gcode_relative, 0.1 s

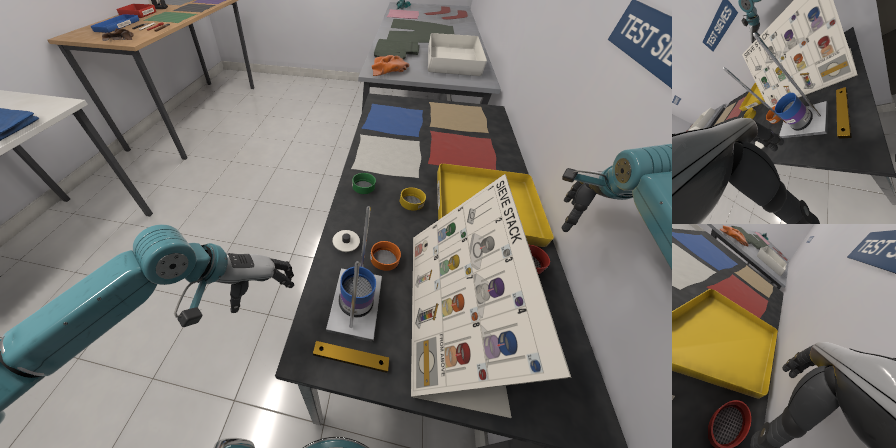R 582 -537 977, -1 0 -100, 84 -55 -1, 91, tips 15 -6 124, 21 100 126, 4 99 125. L 404 149 918, 0 0 -100, -51 86 0, 96, tips 15 12 123, 21 -106 124, 4 -106 125. Base. Head 0 48. Camera 120 0 1448, 67 0 -74, 0 -100 0

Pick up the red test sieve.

T1 G91 G1 X-1.6 Y-0.3 Z-13.9 A0.2 B0.0 C-1.8 S90.6
